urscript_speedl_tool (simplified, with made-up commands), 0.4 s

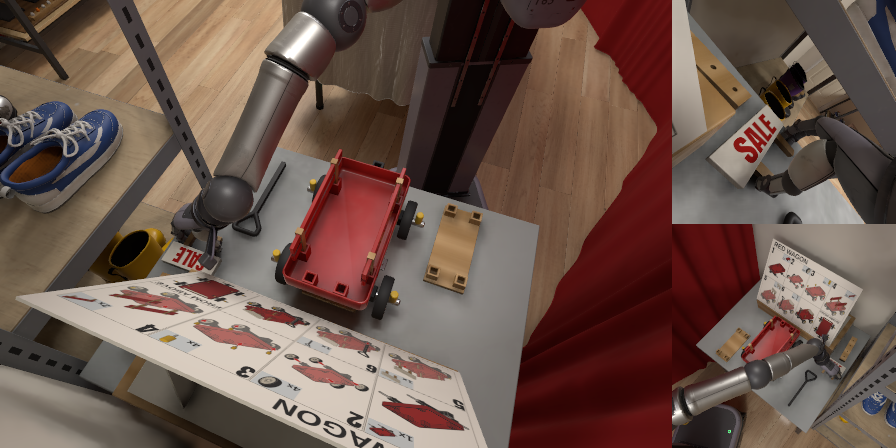R -253 640 346, -1 100 0, -93 0 36, 55, tips 13 6 105, 20 73 105, 5 73 105, -8 34 51. Base. Camera 653, 0 86 51, 100 0 0

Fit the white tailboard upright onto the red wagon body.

speedl(in_tool([0.000, -0.002, -0.016, 0.00, 0.00, 0.00]), a=5)
rq_move(129)
set_thumb([0.000, 0.000, 0.000])
set_index([0.000, 0.000, 0.000])
set_middle([0.000, 0.000, 0.000])
set_ring([0.000, 0.004, -0.007])
set_base([0.000, 0.000, 0.000])
